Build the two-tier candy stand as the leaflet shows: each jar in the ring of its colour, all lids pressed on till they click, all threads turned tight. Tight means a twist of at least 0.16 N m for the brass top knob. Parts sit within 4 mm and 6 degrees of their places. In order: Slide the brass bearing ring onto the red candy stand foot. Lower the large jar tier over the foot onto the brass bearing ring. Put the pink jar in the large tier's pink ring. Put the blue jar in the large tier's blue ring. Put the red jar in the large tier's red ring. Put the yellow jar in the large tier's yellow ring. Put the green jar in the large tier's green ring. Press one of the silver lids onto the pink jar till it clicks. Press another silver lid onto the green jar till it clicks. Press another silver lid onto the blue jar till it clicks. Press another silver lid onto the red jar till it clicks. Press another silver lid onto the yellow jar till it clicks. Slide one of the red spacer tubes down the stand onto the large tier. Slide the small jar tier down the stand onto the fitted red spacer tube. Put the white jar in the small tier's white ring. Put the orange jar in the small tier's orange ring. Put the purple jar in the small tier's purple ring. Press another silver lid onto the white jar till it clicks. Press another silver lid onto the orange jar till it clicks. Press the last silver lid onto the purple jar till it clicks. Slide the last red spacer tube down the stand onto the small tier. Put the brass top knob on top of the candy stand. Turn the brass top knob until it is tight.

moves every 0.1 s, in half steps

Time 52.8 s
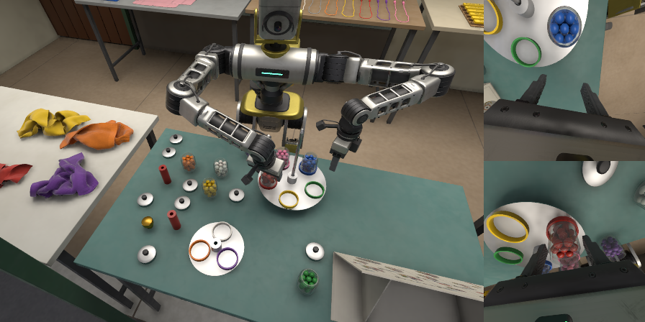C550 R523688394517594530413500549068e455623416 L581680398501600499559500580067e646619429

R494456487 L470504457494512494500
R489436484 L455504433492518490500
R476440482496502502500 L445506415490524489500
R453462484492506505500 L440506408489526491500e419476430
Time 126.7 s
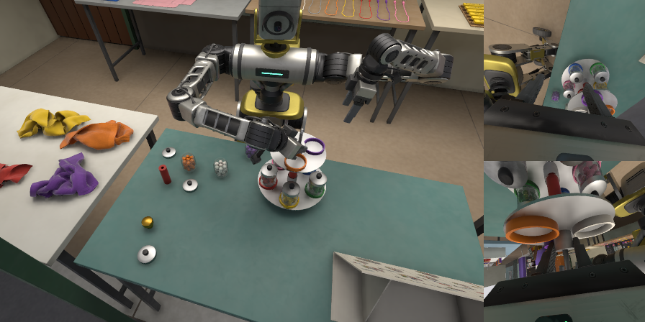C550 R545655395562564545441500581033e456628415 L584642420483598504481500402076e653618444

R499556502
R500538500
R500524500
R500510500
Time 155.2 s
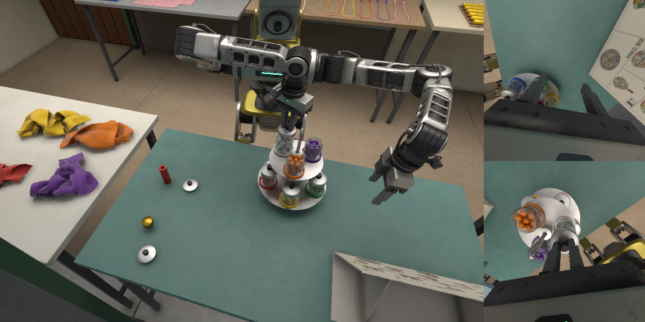C550 R535643404500600500425500566016e467588427 L593662357483599504480501402068e637614418

hold
hold
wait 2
R500512500
R500524500
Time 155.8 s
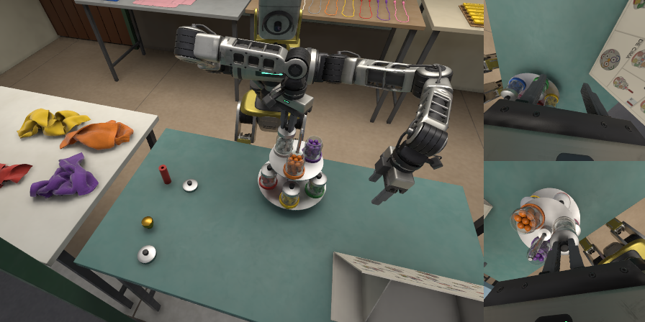C550 R535645404499600500425499566016e467588427 L593662357483599504480501402068e637614418

R498528499
R498526499
R500524500
R500524500
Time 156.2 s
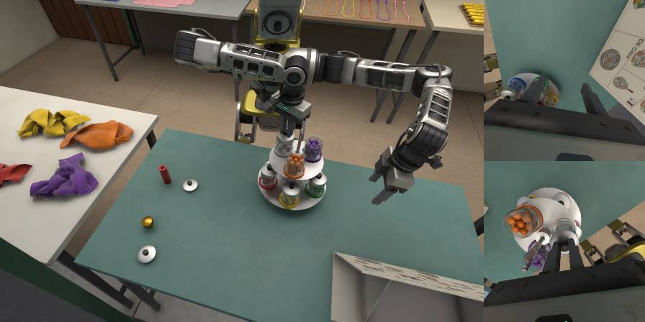C550 R535650404500600500425500567016e466590426 L593662357483599504480501402068e637614418

R500526500
R501528498
R501528498
R501526498502498501500
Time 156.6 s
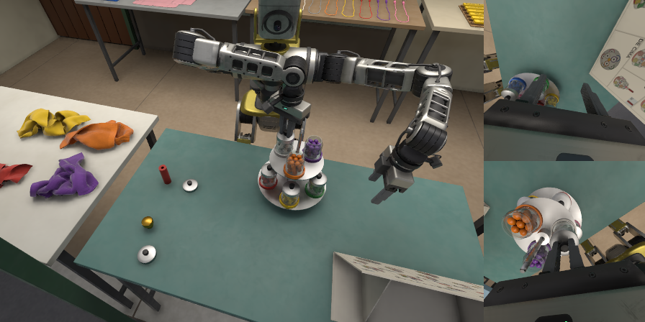C550 R535650404501600499425501567016e466591426 L593662358483599504480501402068e637614418

R499514497
R501502498
R501500498
hold
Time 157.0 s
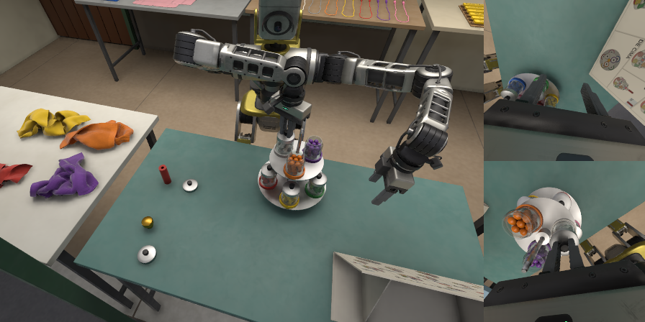C550 R535650404500600500425500566016e466591425 L593662357483599504480501402068e637614418

hold
hold
R500502500500500500513
hold
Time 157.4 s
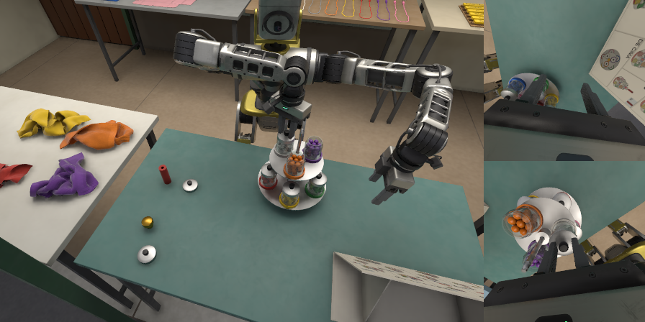C550 R535650404500600500425500566029e466591425 L593662357483599504480501402068e637614418

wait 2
R500500500
R500484500
R497466498
R476458489
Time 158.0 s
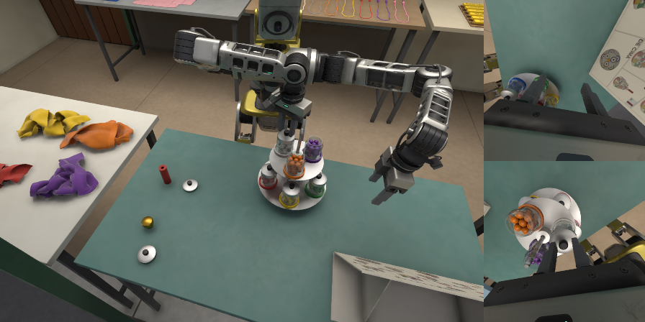C550 R535646404500600500425500566029e466590426 L593662357483599504480501402068e637614418

R449462479e463488514
R423474468e443496516
R406488462e432508514
R400500460e428516513
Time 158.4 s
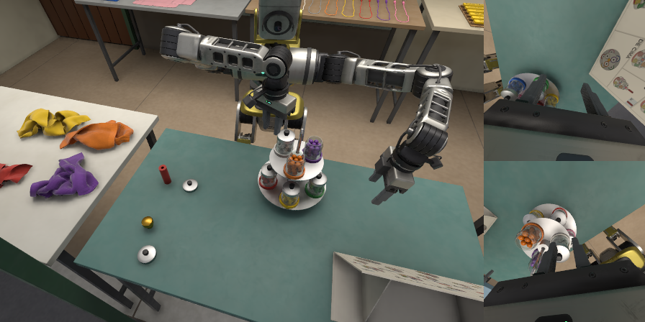C550 R520641398500600500425500566029e455589429 L593662357483599504480501402068e637614418

R399508462500500500512e429520514
R399522469e430524517
R400536474
R406550483
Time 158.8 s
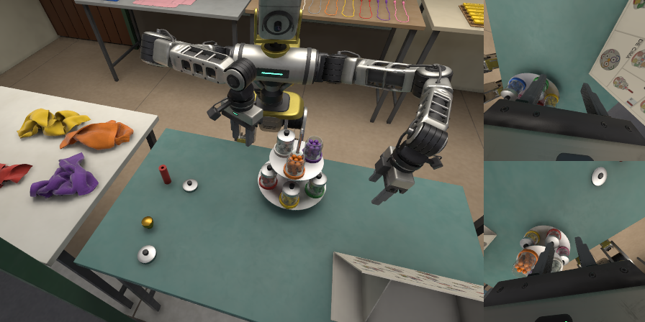C550 R498645391501600500425501566041e439594433 L593662357483599504480501402068e637614418

R411560491
R417568500
R424576504
R429582507e451536528
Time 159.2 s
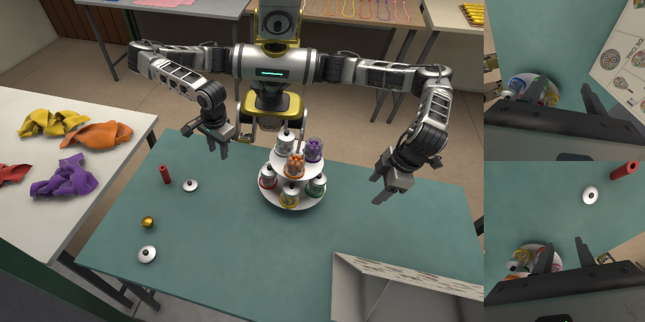C550 R480659390501600500425501566041e426604438 L593662357483599504480501402068e637614418

R431584511
R433584512
R433584512
R435586513
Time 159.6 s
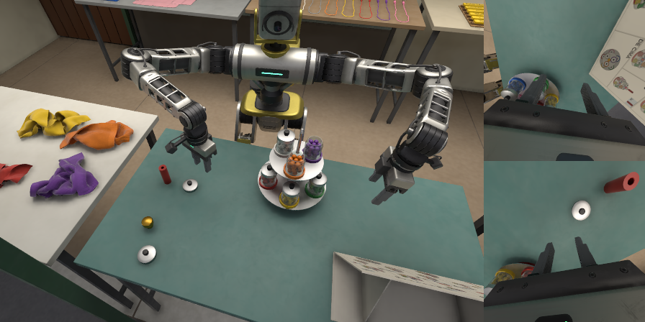C550 R465678393500600500425500566041e416613445 L593662357483599504480501402068e637614418

R438586512
R444580510
R452568508e483526520
R468550506e490516512
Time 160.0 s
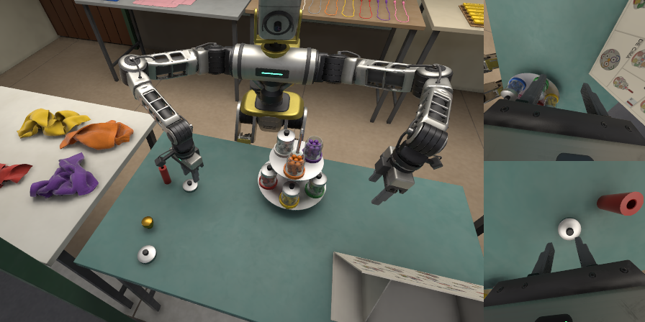C550 R453695395500600500425500566041e411621451 L593662357483599504480501402068e637614418

R482534503e494512506
R492518502e500504500
Re500502500
hold
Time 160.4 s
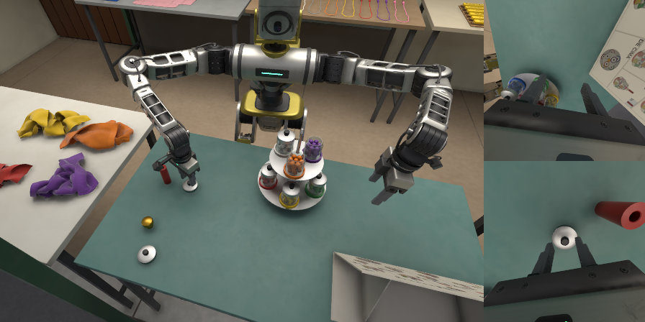C550 R450700396500600500425500566041e410622451 L593662357483599504480501402068e637614418

hold
hold
R500514500
R500528500
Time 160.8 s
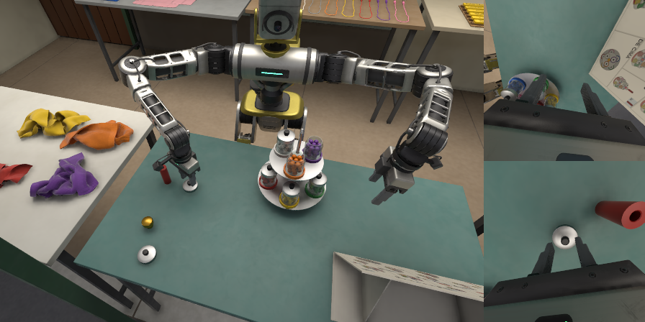C550 R451700396500600500425500566041e410623451 L593662357483599504480501402068e637613418

R497532501501502503500
R497524501
R499512502
hold
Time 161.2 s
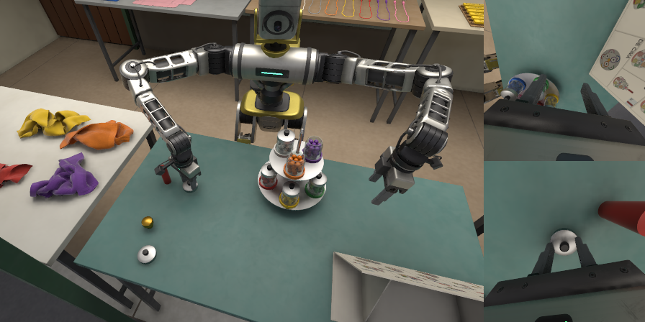C550 R450706396499600500425499567041e410625450 L593662357483599504480501402068e637614418

R500502500
R500500500500500500468
R500500500
hold
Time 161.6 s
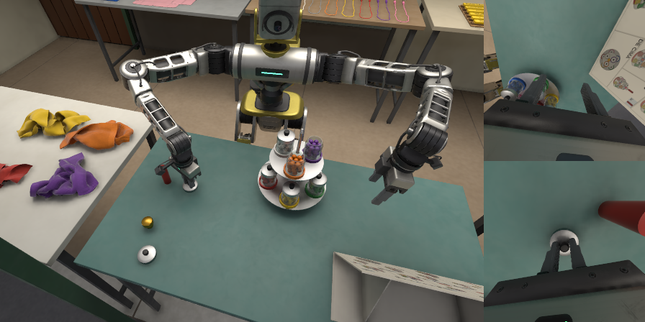C550 R450706396499600500425499567016e410625450 L593662357483599504480501402068e637614418

hold
hold
hold
R503482499
R508462498
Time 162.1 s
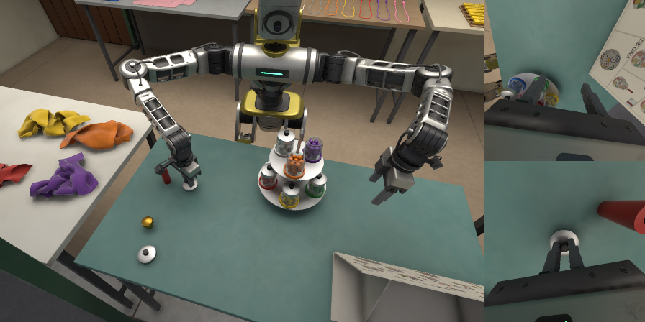C550 R451703396499600500426499567016e410624450 L593662357483599504480501402068e637614418

R527438496
R546422491e513462487
R559414490e525454476
R563412490
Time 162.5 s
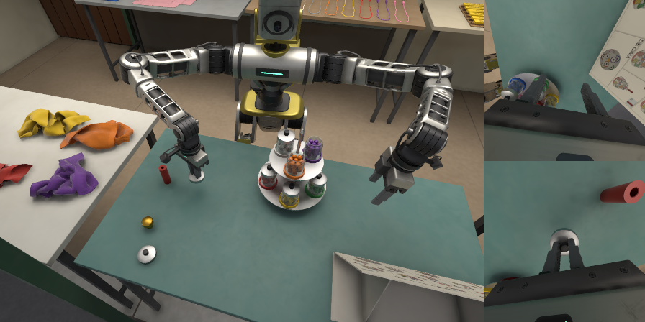C550 R461687394499600500425499567016e413617447 L593662357483599504480501402068e637614418

R565412491501500498500
R566412490
R566414490
R569414489
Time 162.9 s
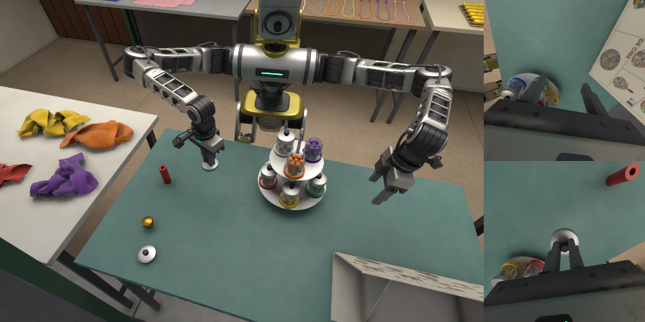C550 R475668392500600500426500567016e421609441 L593662357483599504480501402068e637614418

R570416490e552452471
R573420490e558452473
R577426487e563458471
R582434486e570464469
